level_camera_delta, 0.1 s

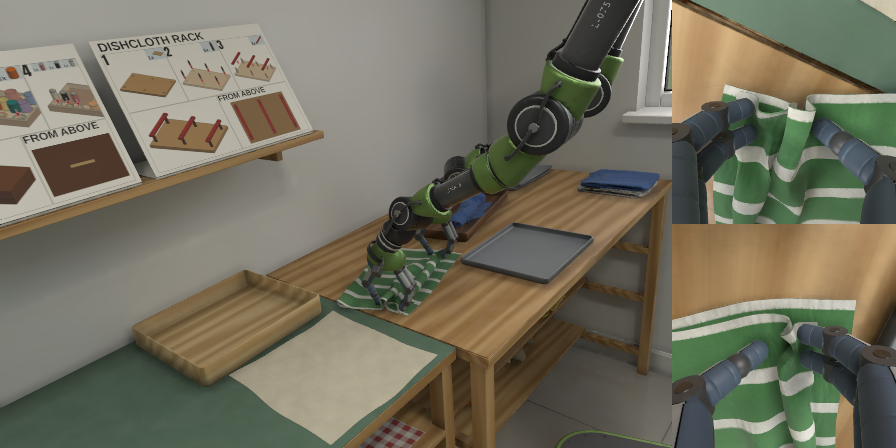R 211 618 1352, 2 100 -1, 88 -2 -47, 24, tips 0 -22 144, 12 19 145, -12 20 145. L 55 617 1098, 1 100 0, -90 1 44, 45, tips 0 32 144, 12 -32 146, -12 -29 146. Base. Camera 635, -4 35 94, 99 12 0

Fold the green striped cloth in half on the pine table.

R500501500500500500501t500499501i500500501m500500501 L501502499500500500498t500500501i500501500m500501501 B500500500
